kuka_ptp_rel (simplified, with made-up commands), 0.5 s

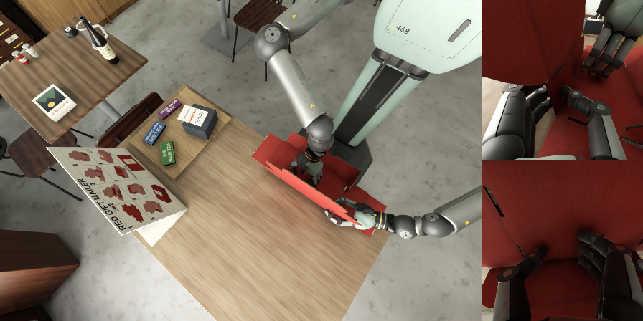R joints 78 20 -103 93 -63 -24 65, 543 -34 24, 25 10 -96, -6 99 9, 49, tips 0 -34 145, 23 33 147, 0 33 146, -23 33 146. L joints 30 44 -53 78 -31 30 120, 581 109 40, 33 -90 -28, -94 -34 -1, 2, tips 0 5 141, 23 -19 144, 0 -14 146, -23 -11 146. Torso joints 769. Base. Camera 865 -19 894, -24 -28 -93, -64 77 -6

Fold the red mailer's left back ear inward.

R: GRIP(53.1)
L: PTP_REL {A1 0.59, A2 -0.03, A3 -0.36, A4 -0.49, A5 -0.23, A6 0.41, A7 -0.77}
L: GRIP(0.0)
L: SET_thumb({thumb_x 0.0, thumb_y 2.4, thumb_z 1.5})
L: SET_index({index_x 0.0, index_y 0.0, index_z 0.4})
L: SET_middle({middle_x 0.0, middle_y -3.5, middle_z 1.3})
L: SET_ring({ring_x 0.0, ring_y -5.7, ring_z 3.0})
